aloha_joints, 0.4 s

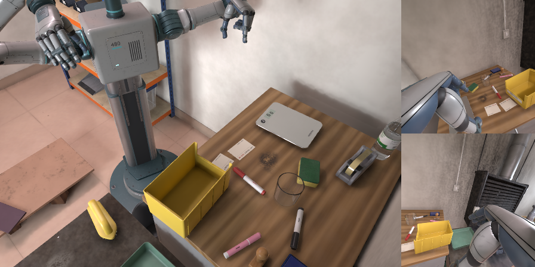R joints 137 71 102 121 59 108 -137, 425 -181 1318, 35 37 -86, 92 -30 24, 93, tips 15 -10 122, 21 103 119, 4 105 123, -13 105 119, -28 101 98. L joints 143 86 88 122 -53 -110 101, 437 289 1255, 27 -30 -91, -91 -39 -14, 37, tips 15 -9 122, 15 -87 123, 7 -37 87, -9 -31 78, -18 -32 71. Torso joints 792. Camera 1156 -205 1734, -60 31 -74, 45 89 1
[2.493, 1.496, 1.538, 2.125, -0.926, -1.927, 1.768, 0.40, 0.015, -0.009, 0.122, 0.015, -0.087, 0.123, 0.007, -0.037, 0.087, -0.009, -0.031, 0.078, -0.018, -0.032, 0.071, 2.396, 1.243, 1.779, 2.118, 1.025, 1.882, -2.392, 1.00, 0.015, -0.010, 0.122, 0.021, 0.103, 0.119, 0.004, 0.105, 0.123, -0.013, 0.105, 0.119, -0.028, 0.101, 0.098, 0.792]

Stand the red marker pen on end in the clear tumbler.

[2.377, 1.684, 1.403, 2.282, -1.322, -1.273, 1.111, 0.27, 0.015, -0.017, 0.122, 0.015, -0.078, 0.123, 0.006, -0.037, 0.088, -0.009, -0.031, 0.078, -0.018, -0.033, 0.071, 2.395, 1.243, 1.779, 2.118, 1.025, 1.880, -2.391, 1.00, 0.015, -0.010, 0.122, 0.021, 0.103, 0.119, 0.004, 0.105, 0.123, -0.013, 0.105, 0.119, -0.028, 0.101, 0.098, 0.792]
